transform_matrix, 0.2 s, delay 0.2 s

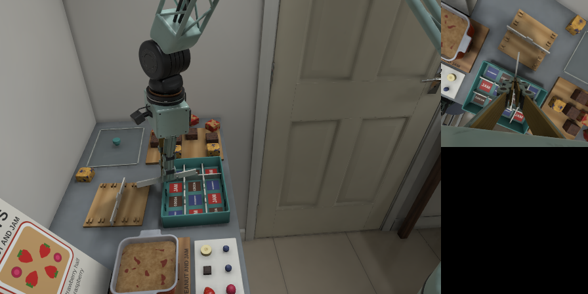R 624 -488 97, 8 0 -100, 33 -94 3, 3. Camera 534 184 677, -7 -80 -59, -100 9 0
matrix: 0.939 0.333 0.083 0.624 0.334 -0.943 -0.001 -0.488 0.077 0.029 -0.997 0.097; gripper: 0.003

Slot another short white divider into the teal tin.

matrix: 0.994 0.056 0.089 0.569 0.055 -0.998 0.005 -0.491 0.089 0.000 -0.996 0.096; gripper: 0.000
